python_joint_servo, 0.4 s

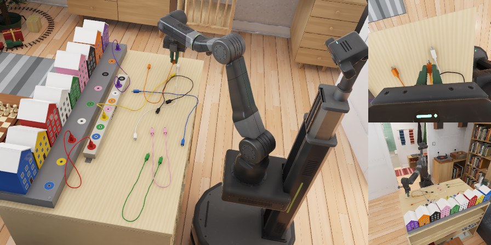R joints 37 40 51 0 89 59, 495 -416 923, 0 0 -100, -99 11 0, 12. Torso joints 263. Base. Camera 299 1066 1962, 6 -71 -70, -99 -15 7
arm.servo_j([0.653, 0.699, 0.893, -0.001, 1.551, 1.029])
arm.gripper.move(0.012)
torso.move(0.263)
base.move(0.000, 0.000, 0.000)

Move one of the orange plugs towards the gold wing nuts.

arm.servo_j([0.690, 0.578, 1.103, 0.002, 1.460, 1.485])
arm.gripper.move(0.000)
